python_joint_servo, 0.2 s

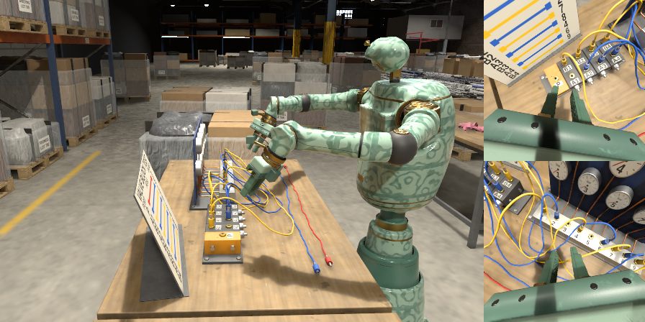R joints 87 38 -81 101 86 -85 46, 581 -136 198, 50 18 -85, 63 -74 21, 24. L joints 86 59 -78 81 102 -71 0, 627 380 198, 51 -17 -84, -61 -76 -22, 24. Torso joints 359. Base. Camera 688 1447 610, -4 -96 -28, -100 4 1
right.servo_j([1.515, 0.671, -1.406, 1.770, 1.508, -1.488, 0.799])
right.gripper.move(0.024)
left.servo_j([1.501, 1.023, -1.360, 1.411, 1.778, -1.235, -0.005])
left.gripper.move(0.024)
torso.move(0.359)
base.move(0.000, 0.000, 0.000)

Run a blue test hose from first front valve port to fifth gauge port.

right.servo_j([1.565, 0.759, -1.430, 1.814, 1.682, -1.614, 0.676])
left.servo_j([1.544, 1.072, -1.386, 1.486, 1.830, -1.416, -0.021])
